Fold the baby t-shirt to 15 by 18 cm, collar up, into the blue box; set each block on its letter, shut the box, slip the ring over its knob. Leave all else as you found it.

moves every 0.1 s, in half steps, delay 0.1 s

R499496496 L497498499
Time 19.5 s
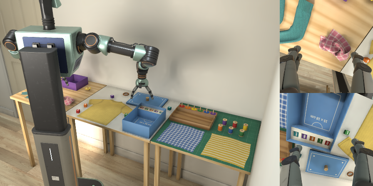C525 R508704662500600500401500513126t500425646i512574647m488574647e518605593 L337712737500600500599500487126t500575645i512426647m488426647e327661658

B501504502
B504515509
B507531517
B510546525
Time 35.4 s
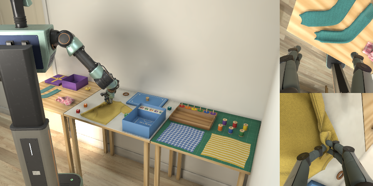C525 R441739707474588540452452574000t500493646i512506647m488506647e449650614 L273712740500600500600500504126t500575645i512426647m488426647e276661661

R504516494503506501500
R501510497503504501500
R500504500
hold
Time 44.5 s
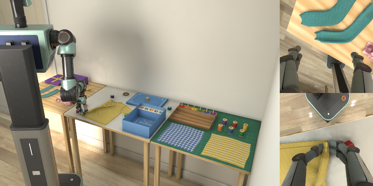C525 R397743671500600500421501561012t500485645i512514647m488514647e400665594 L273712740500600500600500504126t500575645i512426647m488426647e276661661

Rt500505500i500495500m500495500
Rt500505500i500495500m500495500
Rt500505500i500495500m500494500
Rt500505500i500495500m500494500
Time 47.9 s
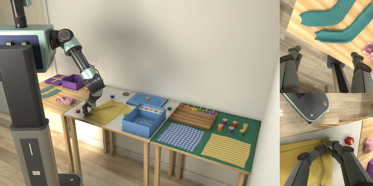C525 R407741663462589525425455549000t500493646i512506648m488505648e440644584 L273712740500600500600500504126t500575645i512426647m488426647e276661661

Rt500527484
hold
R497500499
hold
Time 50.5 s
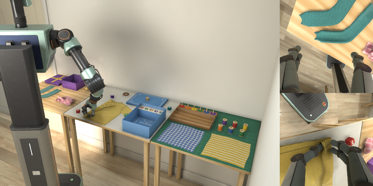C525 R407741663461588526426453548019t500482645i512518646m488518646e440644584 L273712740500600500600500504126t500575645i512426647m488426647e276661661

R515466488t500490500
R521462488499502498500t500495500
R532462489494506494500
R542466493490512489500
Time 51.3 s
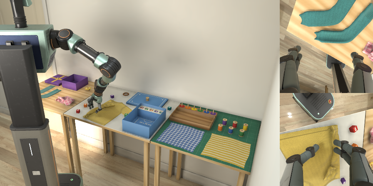C525 R423729662472594520427466560037t500472646i512526646m488527646e463623595 L273712740500600500600500504126t500575645i512426647m488426647e276661661

R576482524486514486500
R574486524488514485500
R569492522489514487500
R566494519490514489500
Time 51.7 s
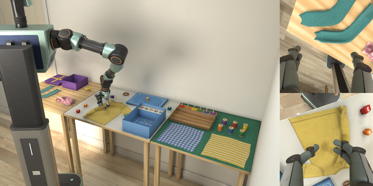C525 R438726667483598513431479569037t500472646i512526646m488527646e473610613 L273712740500600500600500504126t500575645i512426647m488426647e276661661

R566498519492514490500
R566502519493514492500
R566506519494514494500
R564508520494512494500
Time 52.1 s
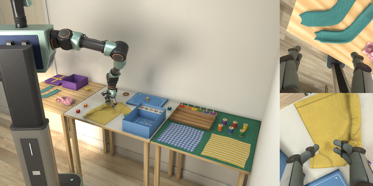C525 R453726672490599508437488577037t500472646i512526646m488527646e475607619 L273712740500600500600500504126t500575645i512426647m488426647e276661661

R562510520495512493500
R563514522495514493500
R563518522494514494500
R559522524494512494500
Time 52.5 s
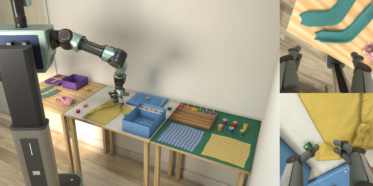C525 R466729677495600505445493583037t500472646i512526646m488527646e472616615 L273712740500600500600500504126t500575645i512426647m488426647e276661660

R554522521495512493500
R547520519496510495500
R534516513496508495500
R525512510
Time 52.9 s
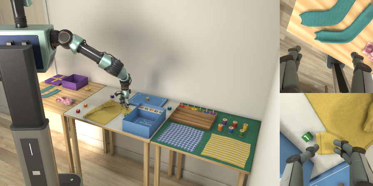C525 R478734681498600501451498587037t500472646i512526646m488527646e466630615 L273712740500600500600500504126t500575645i512426647m488426647e276661661

R512506504
R504500501501502497500
hold
hold
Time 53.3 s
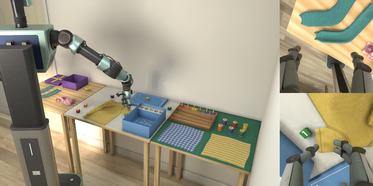C525 R480736682500600500453500588037t500472646i512526646m488527646e463634617 L273712740500600500600500504126t500575645i512426647m488426647e276661661

hold
hold
R497496499
hold
hold
R499496496
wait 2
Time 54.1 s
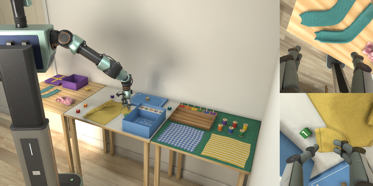C525 R480735682500600501453500588037t500472646i512526646m488527646e463634617 L273712740500600500600500504126t500575645i512426647m488426647e276661661

R497500499
R497504499
R497508499
R497510499
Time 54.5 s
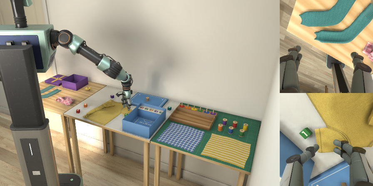C525 R480736682500600501453500588037t500472646i512526646m488527646e463635617 L273712740500600500600500504126t500575645i512426647m488426647e276661661

R497510499
R499510496
R499508496
R497510499
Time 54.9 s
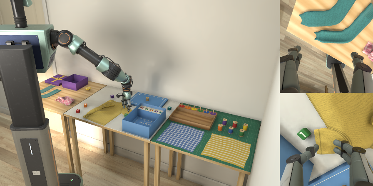C525 R480739682500600500453500588037t500472646i512526646m488527646e461637617 L273712740500600500600500504126t500575645i512426647m488426647e276661661

R497510499
R499510498
R499508498
R497508499
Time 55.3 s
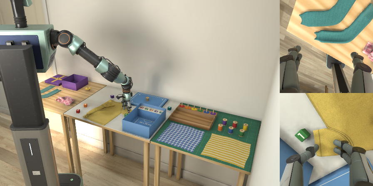C525 R480741682500600500453500588037t500472646i512526646m488527646e459640618 L273712740500600500600500504126t500575645i512426647m488426647e276661660

R497506499
R499506498
R499504498
R497504499
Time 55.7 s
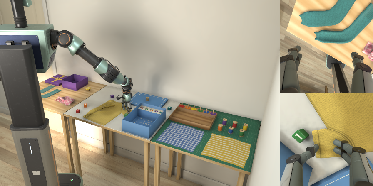C525 R480743682500600500453500588037t500472646i512526646m488527646e458642619 L273712740500600500600500504126t500575645i512426647m488426647e276661660

R497502499
R499502496
R499498498t500501500m500500501
hold
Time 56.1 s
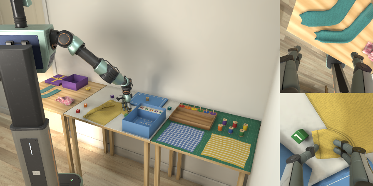C525 R480744682500600501453500588037t500472645i512526646m488526646e457642619 L273712740500600500600500504126t500575645i512426647m488426647e276661661

Ri500501501
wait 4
R499502496
R499504496
Ri500501500m500501500
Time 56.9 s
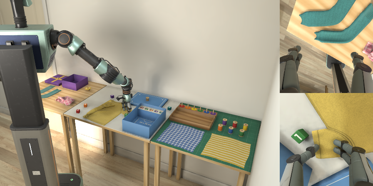C525 R480744682500600501453499588036t500473645i512526647m488526647e458642619 L273712740500600500600500504126t500575645i512426647m488426647e276661661

hold
R499502498
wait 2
R497502499t500505500i500495500m500495500
R496502501
R496502501t500505500i500495500m500495500
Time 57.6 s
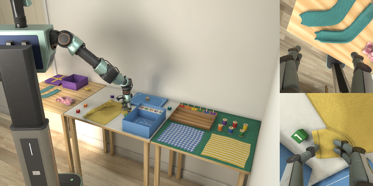C525 R480744683500600501453500588035t500473645i512526647m488526647e457642619 L273712740500600500600500504126t500575645i512426647m488426647e276661661

R496502501t500505500i500495500m500495500
R496502501t500505500i500495500m500495500
R494504502t500505500i500495500m500495500
R494504502t500505500i500495500m500495500
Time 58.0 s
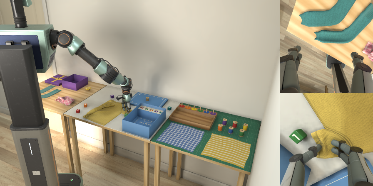C525 R480744684500600501453500588023t500480645i512520646m488520646e457643619 L273712740500600500600500504126t500575645i512426647m488426647e276661661

R494502502t500504500i500495500m500496500
R495502504t500504500i500496500m500496500
R495504504t500504500i500496500m500496500
R495502504t500504500i500496500m500496500
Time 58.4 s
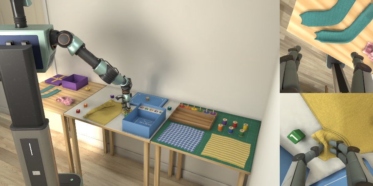C525 R479744685500600501453500588012t500485645i512514646m488514646e456644620 L273712740500600500600500504126t500575645i512426647m488426647e276661661

R495502504t500504500i500496500m500496500
R495504504t500504500i500496500m500496500
R495502504t500504501i500496501m500496501
R495502504i500496501m500496501
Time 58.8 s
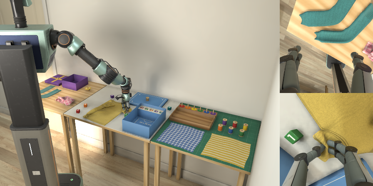C525 R478744686500600500453500588003t500489645i512509646m488510646e456645621 L273712740500600500600500504126t500575645i512426647m488426647e276661661

Rt500499500i500495500m500496500
R496504501i500494500m500494500
Ri500494499
Ri500495500m500494500
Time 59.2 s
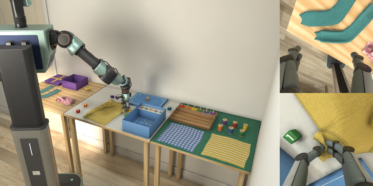C525 R478744687500600501453500588000t500488646i512505647m488506647e455645621 L273712740500600500600500504126t500575645i512426647m488426647e276661661

Rt500510497i500494497m500495497
Rt500519491i500487493m500488493
Rt500527486i500481489m500482489
R499502496
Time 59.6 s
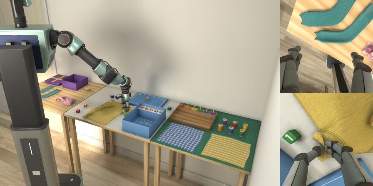C525 R478744687500600501453500588000t500489645i512503647m488503646e455645621 L273712740500600500600500504126t500575645i512426647m488426647e276661661

Ri500482490
hold
R497500499
R497496499498498501500
R496492499498496501500
R494488502497494499500
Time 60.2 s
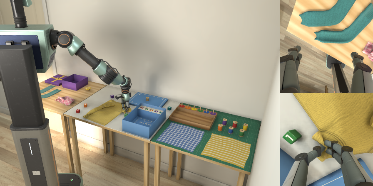C525 R478743687500600500453500588000t500490645i512503647m488503646e455645621 L273712740500600500600500504126t500575645i512426647m488426647e276661661

R494482502497494499500
R491476503497492497500
R489476504495488498500
R486476507494486496500
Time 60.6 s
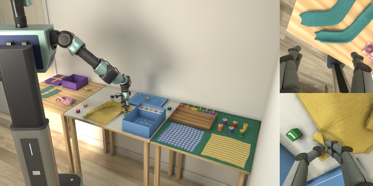C525 R477741687501600498449502586000t500490645i512503647m488503646e456644621 L273712740500600500600500504126t500575645i512426647m488426647e276661661

R484476510494484496500
R482476510492482494500
R481476511492480494500
R479478512492480494500
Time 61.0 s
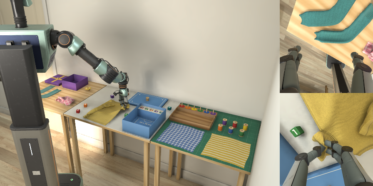C525 R474736689505600494439508579000t500490645i512503647m488503646e456644622 L273712740500600500600500504126t500575645i512426647m488426647e276661660

R479480512493480492500
R480484509493480492500
R478486510493478492500
R481486511493478492500
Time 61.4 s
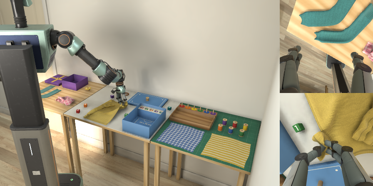C525 R470733692511599489429515569000t500490645i512503646m488503646e454647624 L273712740500600500600500504126t500575645i512426647m488426647e276661660

R479490512493478492500
R478492510493478492500
R478494510495480491500
R478496510494480489500
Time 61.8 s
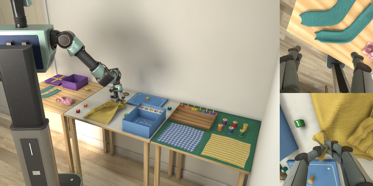C525 R466731695518597486420523556000t500490645i512503646m488503646e449651626 L273712740500600500600500504126t500575645i512426647m488426647e276661660

R479498512494478489500
R479498512495478491500
R480498509495478491500
R478502510497478491500
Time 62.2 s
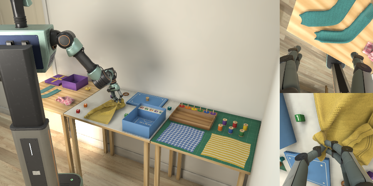C525 R463731697527595486415530542000t500490645i512503646m488503646e442656628 L273712740500600500600500504126t500575645i512426647m488426647e276661660

R479506512496478489500
R480508509496480489500
R478510510499480490500
R480514509499480490500
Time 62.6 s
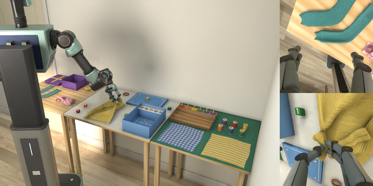C525 R459732700536593488412538528000t500490645i512503646m488503646e435661629 L273712740500600500600500504126t500575645i512426647m488426647e276661660

R482516509499480490500
R484518508499482492500
R486518507500486494500
R489516504498490494500
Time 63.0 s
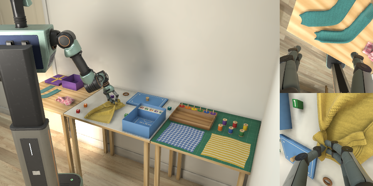C525 R455735702543590492411544515000t500490645i512503646m488503646e428665629 L273712740500600500600500504126t500575645i512426647m488426647e276661660

R492512503501492496500
R494510500501494497500
R497508497499496498500
hold
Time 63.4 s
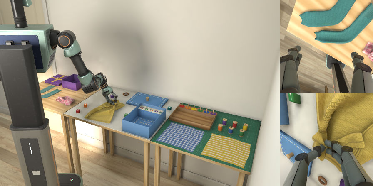C525 R454738703546588495412547510000t500490645i512503646m488503646e424666629 L273712740500600500600500504126t500575645i512426647m488426647e276661660

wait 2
Rt500523487i500483490m500484491
Rt500514492i500492494m500493495
Rt500500498i500507499m500507499
Rt500491500i500514500m500514500
